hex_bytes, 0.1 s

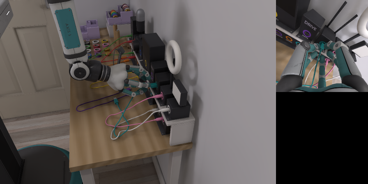R 13 519 751, 89 41 20, 9 28 -95, 29, tips 0 -22 147, 22 -7 147, 13 19 147, -13 19 147, -21 -7 147. Base. Camera 682, -1 60 80, 100 2 0

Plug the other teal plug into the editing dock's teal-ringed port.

7DA7EF7B48637A1789D58800800800800800800800800800800800800800800800800800800
